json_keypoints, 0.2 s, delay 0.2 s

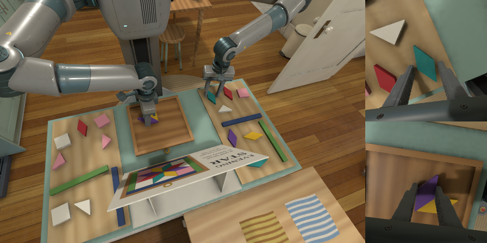R 488 -78 34, -1 -11 -99, -100 1 1, 36. L 429 266 29, 0 0 -100, -31 -95 0, 50. Base. Camera 903 -82 701, -47 20 -86, 31 95 5
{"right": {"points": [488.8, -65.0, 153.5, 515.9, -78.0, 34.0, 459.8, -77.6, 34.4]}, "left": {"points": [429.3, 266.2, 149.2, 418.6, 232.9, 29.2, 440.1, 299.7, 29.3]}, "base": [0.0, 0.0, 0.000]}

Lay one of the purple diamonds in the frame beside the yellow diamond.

{"right": {"points": [486.0, -64.2, 146.1, 509.0, -77.8, 26.9, 462.7, -77.5, 26.9]}, "left": {"points": [429.7, 266.1, 141.8, 418.9, 232.7, 21.8, 440.3, 299.5, 21.8]}}
